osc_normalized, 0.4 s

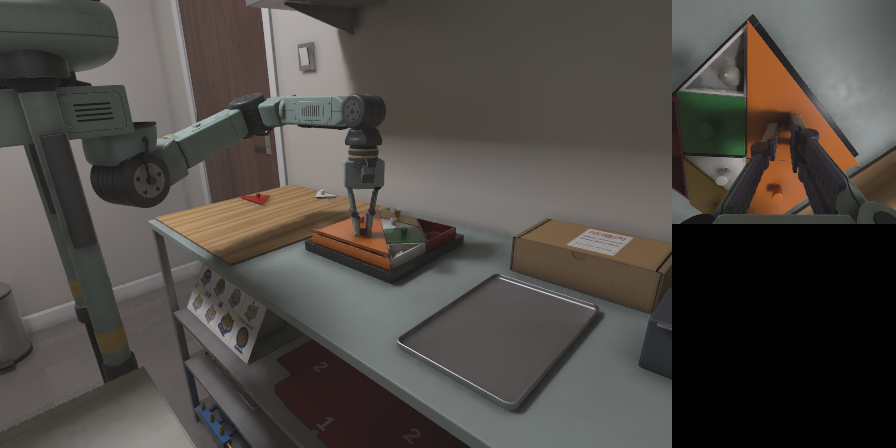R 601 -274 74, -8 -1 -100, -78 62 5, 14. Base. Camera 29 -857 369, 61 72 -33, 75 -66 -6

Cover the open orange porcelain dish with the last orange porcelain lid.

[-0.012, 0.002, -0.036, 0.004, -0.074, 0.000, 1.00, 0.000, 0.000, 0.000]
